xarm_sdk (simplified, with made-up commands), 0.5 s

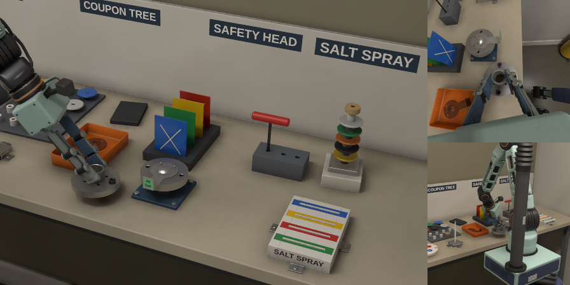R 407 -171 70, 15 -55 -82, -96 -27 0, 35. Base. Camera -500 -766 775, 80 30 -52, 37 -93 3
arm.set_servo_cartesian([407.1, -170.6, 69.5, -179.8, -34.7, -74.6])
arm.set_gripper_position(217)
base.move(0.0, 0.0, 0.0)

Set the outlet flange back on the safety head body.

arm.set_servo_cartesian([407.1, -171.2, 143.8, -179.4, -35.1, -74.8])
arm.set_gripper_position(2)
base.move(-0.1, 0.1, 0.0)
